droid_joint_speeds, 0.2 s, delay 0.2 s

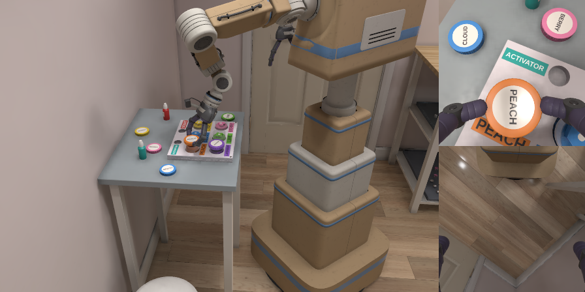R joints 89 -7 -96 76 -84 1 83, 359 -22 938, -2 0 -100, 0 100 0, 126, tips 0 -74 146, 0 74 147. L joints 49 87 -103 125 -53 -59 -69, 147 564 835, 10 49 -87, 98 -21 0, 49, tips 0 34 134, 0 -31 134. Torso joints 563. Base. Camera -885 1088 1559, 71 -44 -54, -54 -84 -2

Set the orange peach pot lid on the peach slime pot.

[0.00, 0.00, 0.00, 0.00, 0.00, 0.00, 0.00, 0.00, 0.000, 0.000, 0.000, 0.000, 0.000, 0.000, -0.07, 0.03, -0.05, -0.05, 0.34, 0.01, -0.25, 0.73, 0.000, 0.000, 0.000, 0.000, 0.000, 0.000, 0.000, 0.000, 0.000, 0.00]
